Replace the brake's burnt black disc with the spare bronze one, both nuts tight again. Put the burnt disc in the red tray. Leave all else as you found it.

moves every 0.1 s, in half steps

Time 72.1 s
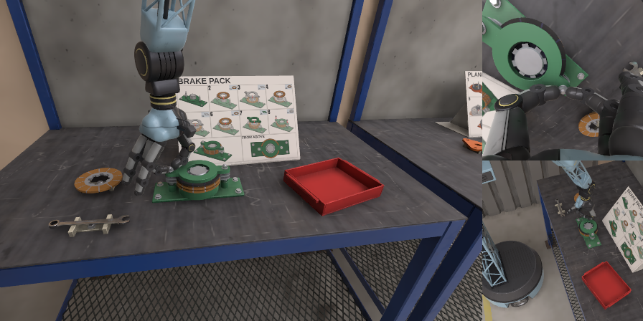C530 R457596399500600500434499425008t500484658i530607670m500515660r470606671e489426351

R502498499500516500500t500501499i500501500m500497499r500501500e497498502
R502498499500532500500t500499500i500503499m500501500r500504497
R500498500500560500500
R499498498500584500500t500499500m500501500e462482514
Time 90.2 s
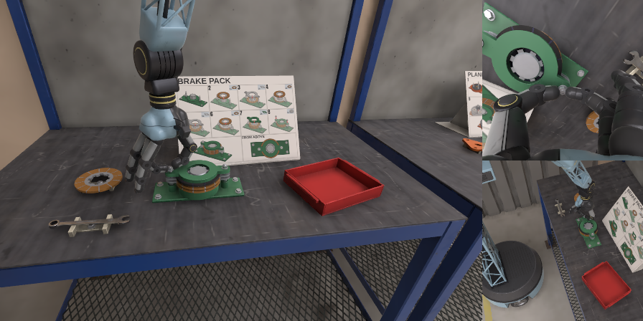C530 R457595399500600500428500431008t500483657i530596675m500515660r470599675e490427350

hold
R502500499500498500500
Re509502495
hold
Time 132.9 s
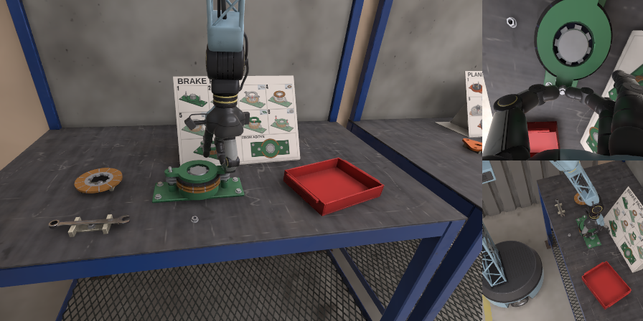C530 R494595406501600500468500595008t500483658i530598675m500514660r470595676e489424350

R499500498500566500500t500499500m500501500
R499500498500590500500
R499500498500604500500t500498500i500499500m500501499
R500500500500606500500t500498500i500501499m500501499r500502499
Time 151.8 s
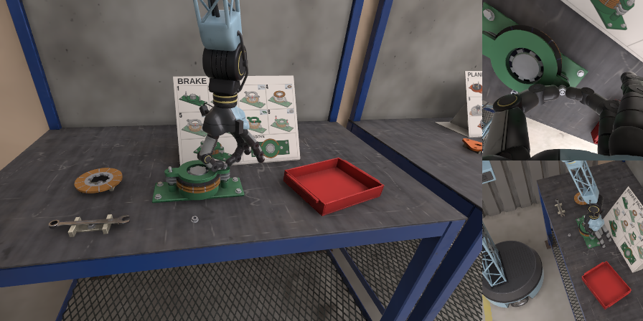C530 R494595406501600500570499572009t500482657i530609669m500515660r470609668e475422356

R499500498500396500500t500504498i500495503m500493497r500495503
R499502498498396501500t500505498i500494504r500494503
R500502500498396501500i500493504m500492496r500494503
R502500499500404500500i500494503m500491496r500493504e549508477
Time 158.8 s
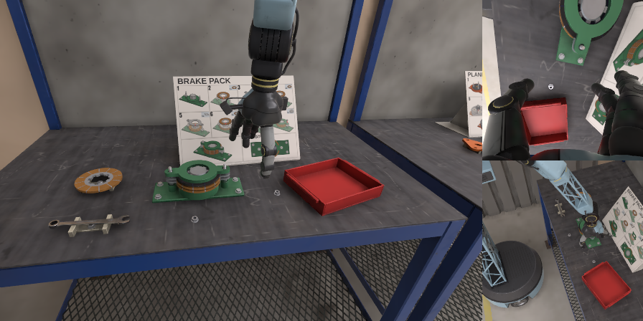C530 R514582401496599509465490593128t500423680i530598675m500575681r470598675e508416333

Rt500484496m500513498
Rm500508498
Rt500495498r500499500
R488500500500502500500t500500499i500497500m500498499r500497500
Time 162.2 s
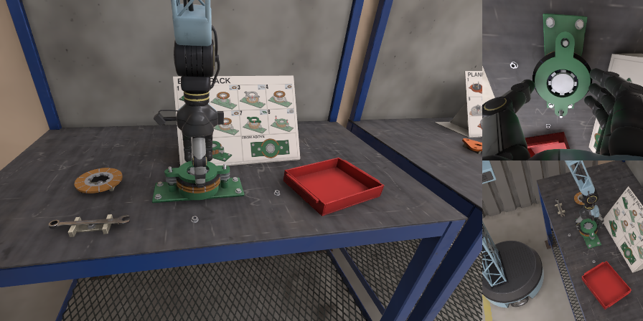C530 R476593403500600501482498598103t500435676i530558678m500561678r470558678e476418355

R499512498t500509500i500493500m500491500r500494500
R499520498m500490500r500494500
R499526498i500494500
R499528498m500491501
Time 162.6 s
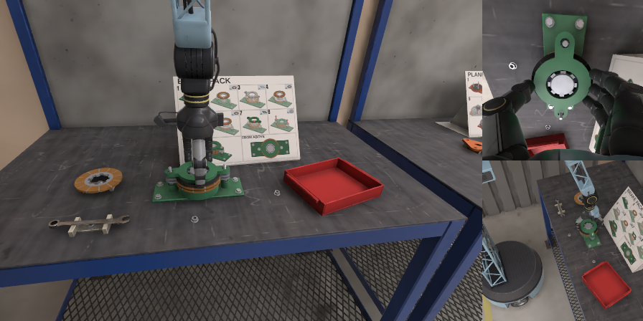C530 R476594403500600501482499598102t500436675i530556678m500561677r470554678e476420355

R501534497
hold
hold
Rt500512501i500493500m500490501r500497500
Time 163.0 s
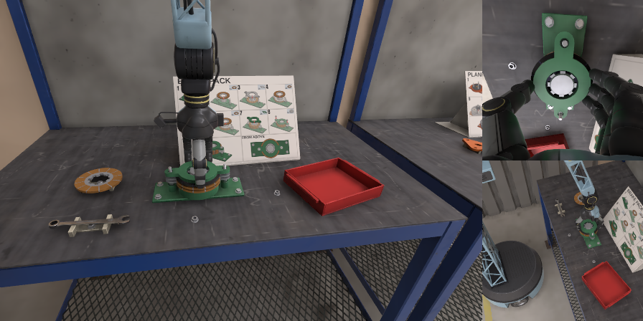C530 R476595403499600502482498598102t500435675i530556677m500561677r470553678e476420355

Rt500521501i500489500m500485501r500492500
Rt500529499i500484500m500481500r500488500
Rt500530499
Rt500532498i500482499m500478500r500486499
Rt500532498i500481499r500486499
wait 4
R500522496
R500512496
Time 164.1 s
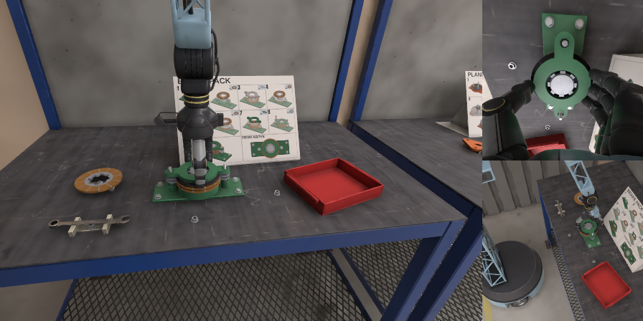C530 R476595403500600502482498598101t500436675i530555677m500560677r470552678e476420355

R501500497
R501490497
R499480498
R498472497
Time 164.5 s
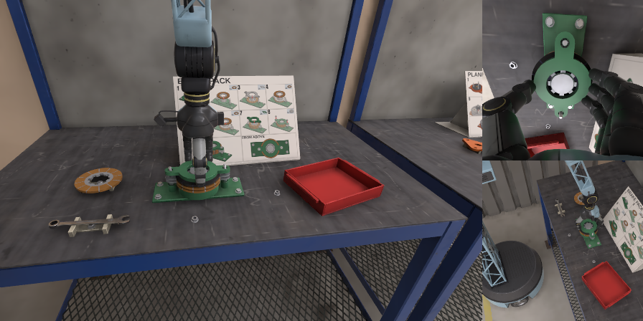C530 R477593403500600501482499598100t500437675i530555678m500561678r470551678e476418355

R498476497m500476499r500487499
R500486500
R501492502
hold
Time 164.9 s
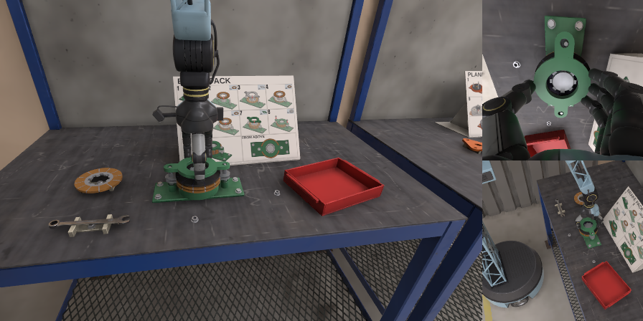C530 R476591402500600501482499598100t500437675i530555678m500560678r470550678e476416354

hold
hold
hold
R500486500
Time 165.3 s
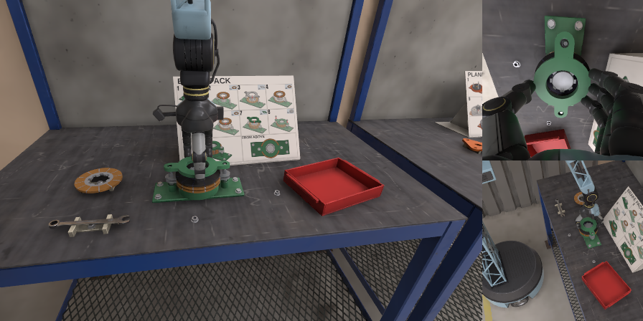C530 R476590402500600501482499598100t500437675i530555678m500560678r470550678e476415354

R502474499
R507470496500506500500
R515476489500514500500
R529484482500526500500
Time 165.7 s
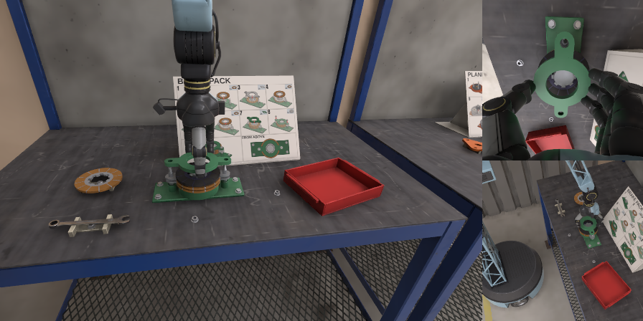C530 R478586402500600502486498599100t500437675i530555678m500560678r470550678e476412352

R541492475501536502500
R546496472499540503500
R548496471499540503500
R547496474498540501500
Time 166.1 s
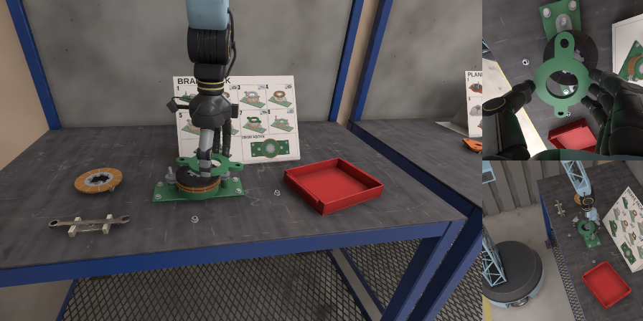C530 R487585397499600502512498599100t500437675i530555678m500560678r470550678e480410350

R546496472500540500500
R546496472500540500500
R548496471500540500500
R547496474501540502500
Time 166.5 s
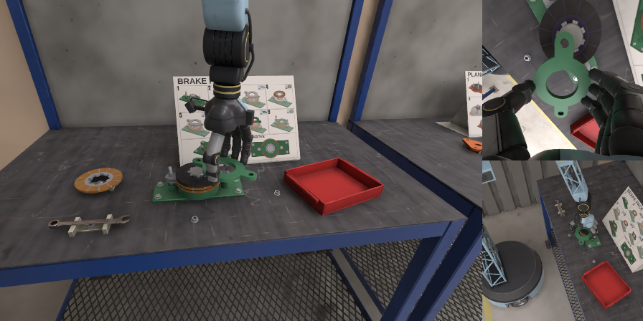C530 R496585391499600502540499592100t500437675i530555678m500560678r470550678e484409347

R547496474501540502500
R548496471500542500500
R545496470500540500500
R539502476500536500500
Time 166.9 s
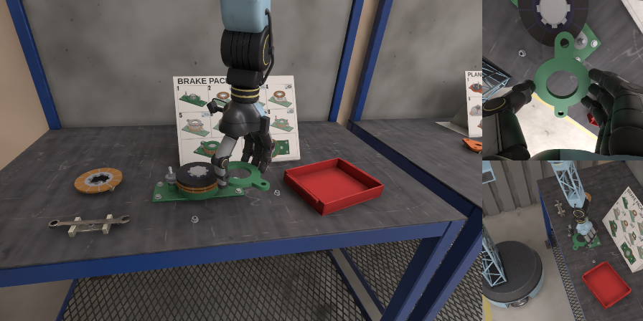C530 R505585385499600503565498576100t500437675i530555678m500560678r470550678e489409344

R536512478500530500500
R523534487500520500500
R510554494
R499570498
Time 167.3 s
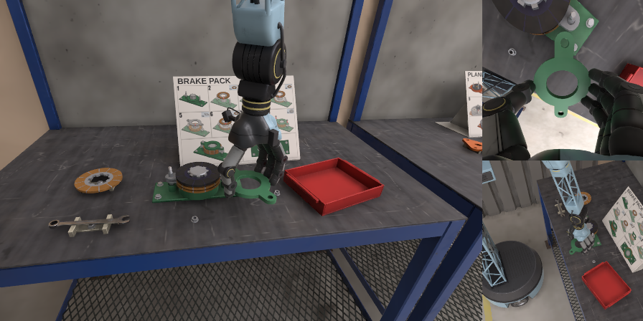C530 R511592382500600502576499565100t500437675i530555678m500560678r470550678e492414345

R498570501
R497558499
R500542500
R499528498
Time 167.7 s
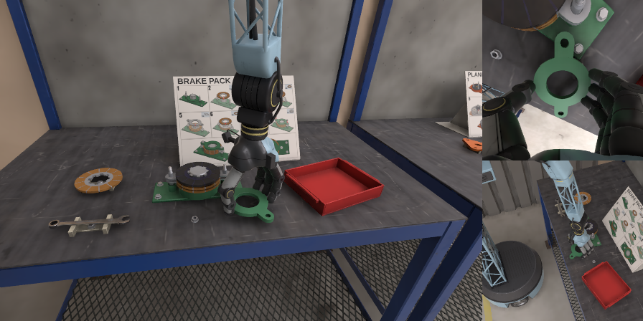C530 R511604382500600502575499566100t500437675i530555678m500560678r470550678e494426348

R499522498501502502500t500524499i500486499m500483499r500491499
R499512498t500508500i500495500m500494500r500497500
Rt500499500i500501500m500501500r500501500
hold
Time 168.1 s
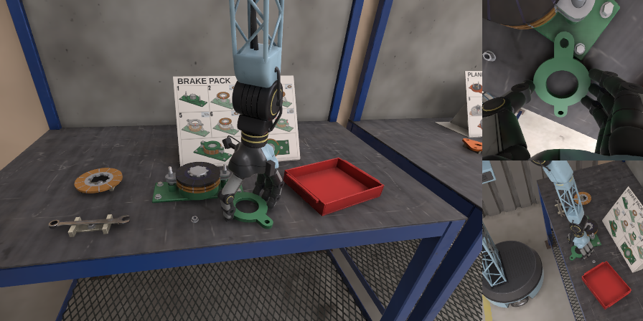C530 R511608382499600503576499565103t500435675i530556678m500561678r470551678e495429348

Ri500501500m500501500r500501500
Rt500499500i500501500m500501500r500501500
Rt500498500i500503500m500503500r500503500
Rt500495500i500508500m500506500r500510500
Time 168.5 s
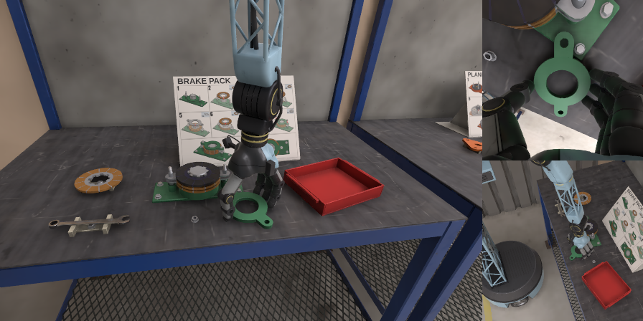C530 R511608382499600503576499565106t500434675i530557678m500563678r470552678e495429348

Rt500493500i500510500m500509500r500515500
Rt500492501i500511500m500510500r500516500
R500492500t500503501i500499500m500499500r500502500
R500470500t500502501i500499500m500499500r500501500
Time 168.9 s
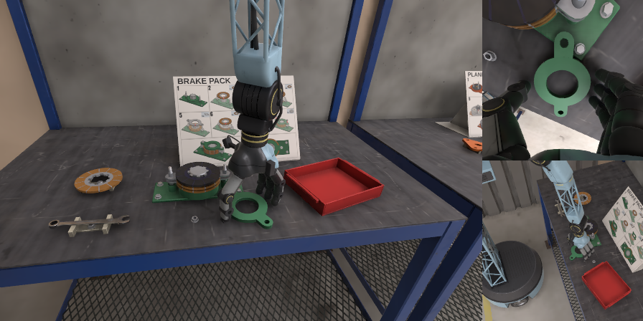C530 R511608382499600503576499565121t500428676i530568678m500572678r470568678e495429348

R500444500t500499500i500503500m500502500r500502500
R499422498t500493500i500508500m500508500r500508500
R497416499500498500500t500490500i500511500m500510500r500510500
R493418504499494498500t500490500i500510500m500510500r500510500
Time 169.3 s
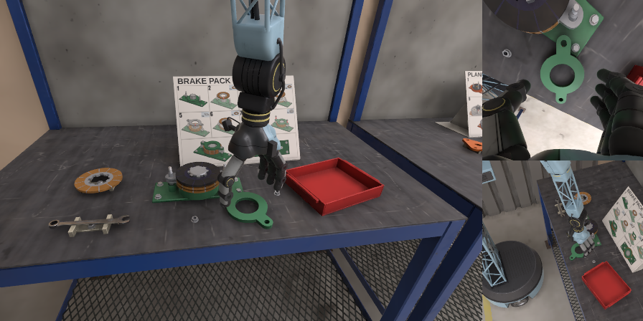C530 R510594382499600503576498565129t500424676i530573678m500577678r470573679e493416345

R484436509497488499500t500494500m500505500e485444486
R470464517497476499500m500501500e485468494
R460488523498466501500m500498500e482492508
R456500527500460500500m500497500e477502515
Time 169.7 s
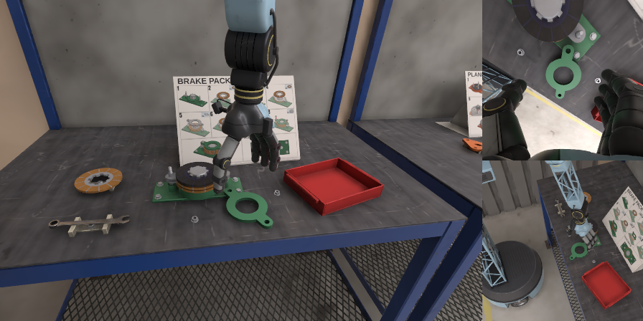C530 R505585385499600502565499576139t500419676i530579678m500581678r470579678e489409344

R452500529499458498500e477504515
R452500525499458498500e477504515
R455498525499460498500
R455500525498460501500
